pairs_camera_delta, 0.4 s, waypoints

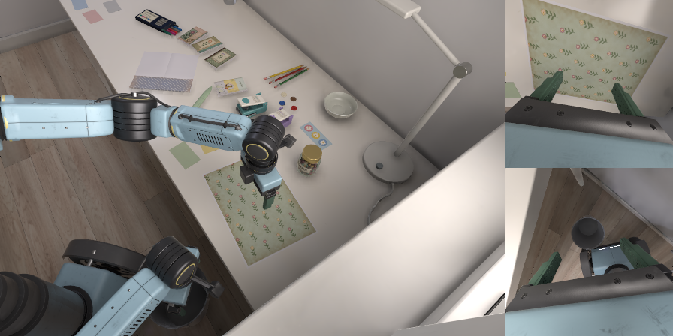R -154 280 722, -4 53 85, -18 83 -53, 110. L 14 52 766, -4 52 85, 45 77 -45, 92. Camera 758, 4 -53 -85

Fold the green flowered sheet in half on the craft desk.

R: position x=+0 y=+0 z=+0 | L: position x=-1 y=+36 z=+57 rotation rx=-0.2 ry=-0.4 rz=-0.2
